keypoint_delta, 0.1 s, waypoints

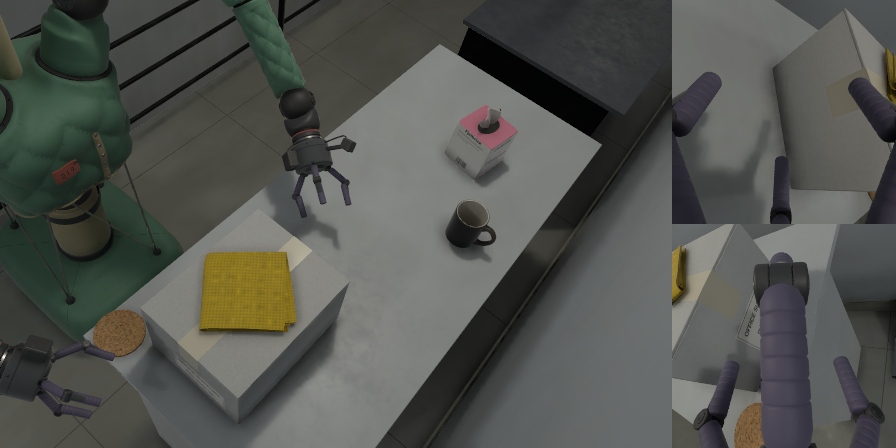R -251 973 288, 93 35 -12, -13 1 -99, 102. L 115 990 699, 31 36 -88, -18 -89 -42, 102. Camera 1124, 11 83 55, 99 -14 0

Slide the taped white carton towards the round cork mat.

done
